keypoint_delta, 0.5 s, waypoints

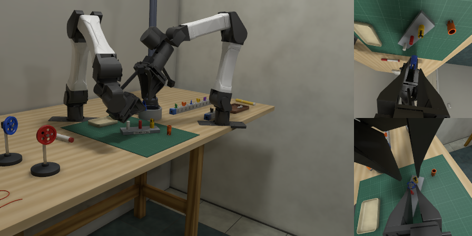R -110 286 1153, 50 65 57, 74 2 -68, 15. L -93 251 1171, -44 77 -46, 73 0 -68, 31. Camera 1186, 1 27 96, 100 -5 0

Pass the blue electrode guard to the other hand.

R500500500503500497496500503 L496524493499500502498498500
